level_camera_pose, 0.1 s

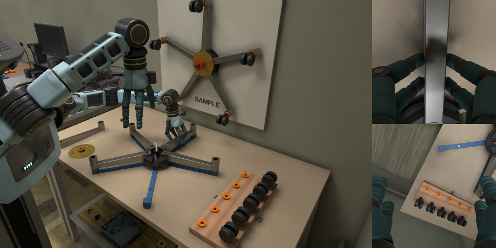R -135 317 675, 0 100 0, 15 0 99, 112, tips 19 -66 131, 19 66 131, -19 66 131, -19 -66 131. L -49 665 1103, 13 99 -5, 79 -13 -60, 19, tips 18 18 129, 19 -17 130, -19 -19 130, -19 18 130. Base. Camera 715, -1 46 89, 100 1 0
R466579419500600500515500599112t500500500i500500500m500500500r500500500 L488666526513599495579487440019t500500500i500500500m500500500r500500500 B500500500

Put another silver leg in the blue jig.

L488666526512599494579487440020t500502500i500498500m500498500r500502500
